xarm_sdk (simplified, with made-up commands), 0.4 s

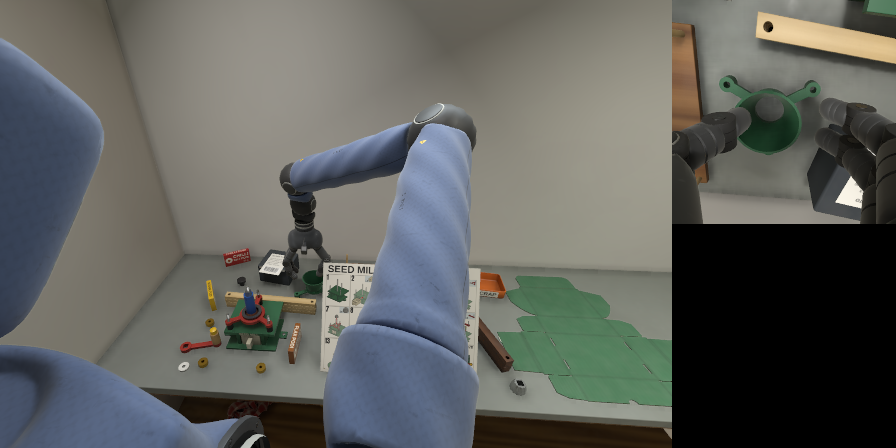R 819 19 108, 0 0 -100, -17 99 0, 61, tips 0 -42 177, 15 41 178, -15 41 178. Base. Camera 10 -239 798, 84 16 -51, 19 -98 -1
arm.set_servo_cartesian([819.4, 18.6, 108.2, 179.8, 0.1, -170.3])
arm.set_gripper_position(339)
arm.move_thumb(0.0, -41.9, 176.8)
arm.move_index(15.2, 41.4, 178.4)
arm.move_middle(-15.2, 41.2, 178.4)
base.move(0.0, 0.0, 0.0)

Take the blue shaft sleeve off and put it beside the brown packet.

arm.set_servo_cartesian([754.8, 55.9, 161.8, 180.1, -0.3, -171.4])
arm.set_gripper_position(193)
arm.move_thumb(0.0, -33.3, 175.9)
arm.move_index(15.2, 33.1, 177.3)
arm.move_middle(-15.2, 33.0, 177.3)
base.move(0.0, 0.1, 0.0)
